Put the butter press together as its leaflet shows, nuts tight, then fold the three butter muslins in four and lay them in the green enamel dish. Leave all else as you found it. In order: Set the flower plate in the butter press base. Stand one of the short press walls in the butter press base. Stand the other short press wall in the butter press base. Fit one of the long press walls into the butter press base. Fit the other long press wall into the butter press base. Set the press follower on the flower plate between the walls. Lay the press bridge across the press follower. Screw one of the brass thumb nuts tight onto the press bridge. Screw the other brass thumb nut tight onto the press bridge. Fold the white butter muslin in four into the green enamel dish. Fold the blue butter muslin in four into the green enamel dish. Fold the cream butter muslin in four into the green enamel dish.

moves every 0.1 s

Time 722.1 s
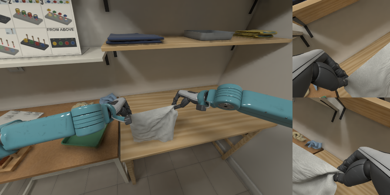C538 R535585341462592511467476591000t517543625i522551626m507546624e624551276 L479585329530592526509525403000t512459624i521454624m504453625e396559274 E488538

R497512514 L497512514
R498513513 L497514513
R498515512 L497516512e500504499
R497516511e495505507 L498516511
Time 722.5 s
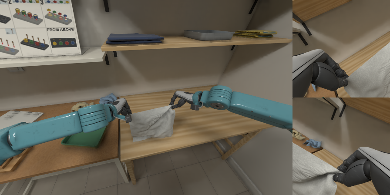C538 R534591347462592511467476591000t517543625i522551626m507546624e622555279 L478591335530592526509525403000t512459624i521454624m504453625e396562273 E488538

R498515508 L498514508
R499510505 L499510505
L499505502
R500502501
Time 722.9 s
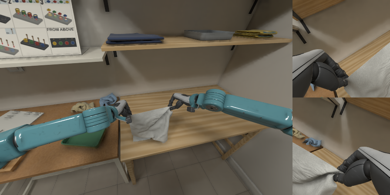C538 R533596349462592511467475591000t517543625i522551626m507546624e621556281 L477596337530592526509525404000t512459624i521454624m504453625e397563273 E488538

hold
L500500500
hold
B504500500
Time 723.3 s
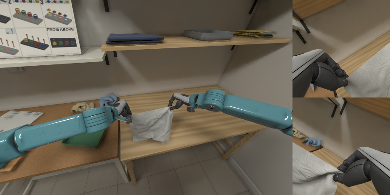C538 R533596350462592511467475591000t517543625i522551626m507546624e620556281 L477596337530592526509525404000t512459624i521454624m504453625e397563273 E488538

B516500500
R500500501 B531500500
B544500500
B551500500
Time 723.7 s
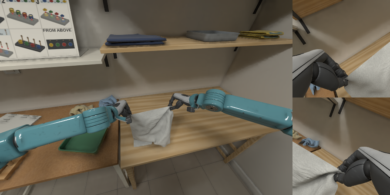C538 R533596350462592511467475591000t517543625i522551626m507546624e620556281 L477596337530592526509525404000t512459624i521454624m504453625e397563273 E488538

B551500500
B545500500
B533500500
B517500500
